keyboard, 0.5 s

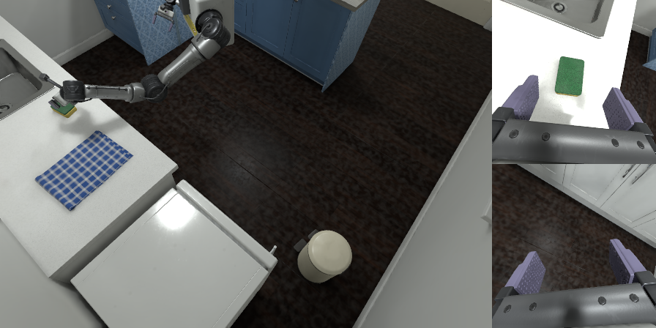R -492 1230 1701, -37 67 -65, -91 -39 13, 94. L -766 1011 893, -68 63 37, 48 0 88, 94. Base. Camera 2051, 3 87 49, 100 -4 0

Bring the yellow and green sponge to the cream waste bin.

L> a20 f38 w9
